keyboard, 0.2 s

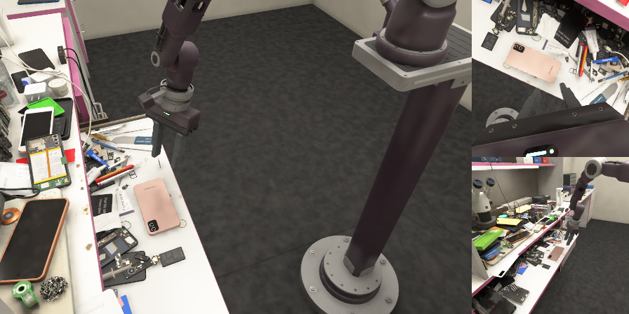R -165 599 631, -23 96 -13, -86 -14 49, 46. Camera 1310, 0 69 73, 100 0 0

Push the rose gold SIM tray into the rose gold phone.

> d1 f4 w22 k6 e13 j4 x4
